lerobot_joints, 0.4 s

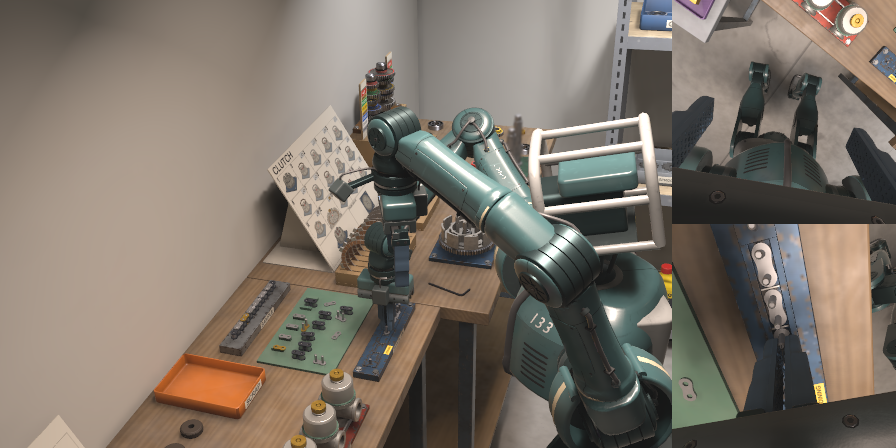R joints -22 122 5 126 -75 58 -29, 340 -345 36, -1 0 -100, -92 38 1, 4. L joints 160 10 -119 70 -24 107 -129, 348 53 441, 0 0 -100, 0 -100 0, 110. Torso joints 361. Base. Camera 448 1205 1140, -1 -88 -48, -100 4 -6
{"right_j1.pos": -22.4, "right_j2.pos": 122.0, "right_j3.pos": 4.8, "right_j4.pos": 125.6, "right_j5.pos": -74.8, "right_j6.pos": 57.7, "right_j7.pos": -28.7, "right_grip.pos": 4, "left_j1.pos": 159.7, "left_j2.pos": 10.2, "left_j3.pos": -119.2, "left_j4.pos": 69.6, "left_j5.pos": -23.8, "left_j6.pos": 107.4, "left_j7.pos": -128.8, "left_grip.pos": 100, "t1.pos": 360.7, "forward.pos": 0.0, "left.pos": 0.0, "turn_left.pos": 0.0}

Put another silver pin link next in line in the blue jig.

{"right_j1.pos": -21.8, "right_j2.pos": 121.6, "right_j3.pos": 3.9, "right_j4.pos": 126.1, "right_j5.pos": -75.5, "right_j6.pos": 57.4, "right_j7.pos": -28.5, "right_grip.pos": 0, "left_j1.pos": 159.7, "left_j2.pos": 10.1, "left_j3.pos": -119.2, "left_j4.pos": 69.5, "left_j5.pos": -23.7, "left_j6.pos": 107.5, "left_j7.pos": -128.8, "left_grip.pos": 100, "t1.pos": 360.6, "forward.pos": -0.2, "left.pos": -0.1, "turn_left.pos": 0.0}
